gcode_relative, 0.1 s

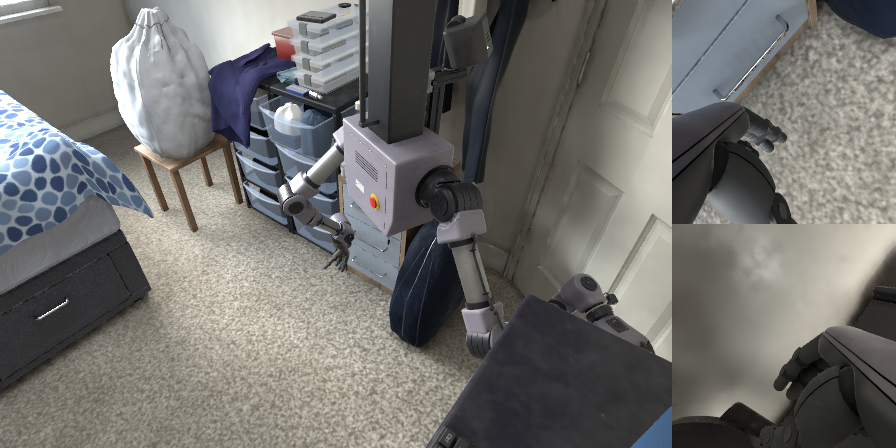R 308 -655 616, -7 -63 -77, -9 -77 64, 36, tips 15 21 124, 23 72 126, 5 72 125, -11 40 66, -27 37 60. L -66 323 268, -65 -13 -75, -72 -23 66, 96, tips 15 12 123, 26 -105 124, 5 -106 125, -16 -106 122, -40 -102 103. Base. Camera -558 -842 1579, 31 70 -64, 90 -44 -4

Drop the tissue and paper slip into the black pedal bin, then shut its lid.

T1 G91 G1 X-0.7 Y-5.3 Z0.9 A0.0 B0.0 C0.0 S35.9
